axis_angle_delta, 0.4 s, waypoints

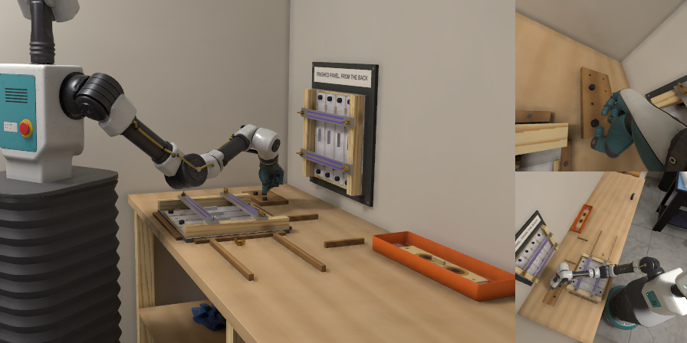R 627 -347 31, 0 0 -100, 94 35 0, 12, tips 17 27 106, 17 66 107, 6 43 73, -10 40 65, -22 39 59. Base. Camera -1290 -1387 509, 86 48 -18, 49 -87 1

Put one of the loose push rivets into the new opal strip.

position: -0.1 0.0 -0.3; gripper: 1.3; thumb: 0.0 -0.1 0.1; index: -0.1 0.1 0.0; middle: 0.0 0.0 0.0; ring: 0.0 0.0 0.1; little: 0.0 0.0 0.1
base: 0.0 0.0 0.0
